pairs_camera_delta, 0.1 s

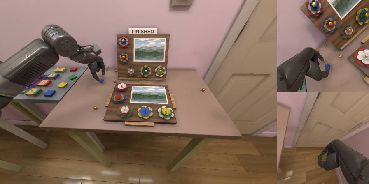R 461 41 280, 3 74 68, 62 -54 57, 11, tips 15 28 125, 15 66 126, 7 43 73, -10 41 64, -22 40 58. L -195 -84 509, 2 72 69, -22 68 -70, 23, tips 16 -21 124, 15 -74 125, 6 -43 74, -10 -40 66, -21 -39 60. Base. Head 3 26. Camera 1171, -2 -73 -68

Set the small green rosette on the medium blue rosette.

R: position x=-9 y=-9 z=+2 rotation rx=+0.4 ry=-2.2 rz=-1.6 grip=-1 thumb thumb_x=+0 thumb_y=+1 thumb_z=+0 index index_x=+0 index_y=-1 index_z=+0 middle middle_x=+0 middle_y=+0 middle_z=+0 ring ring_x=+0 ring_y=+0 ring_z=+0 little little_x=+0 little_y=+0 little_z=+0 | L: position x=+0 y=-1 z=-1 grip=-1 thumb thumb_x=+0 thumb_y=+0 thumb_z=+0 index index_x=+0 index_y=+0 index_z=+0 middle middle_x=+0 middle_y=+0 middle_z=+0 ring ring_x=+0 ring_y=+0 ring_z=-1 little little_x=+0 little_y=+0 little_z=+0 | base forward=+0 left=+0 turn_left=+0.0 | head pan=+0.1 tilt=+0.0
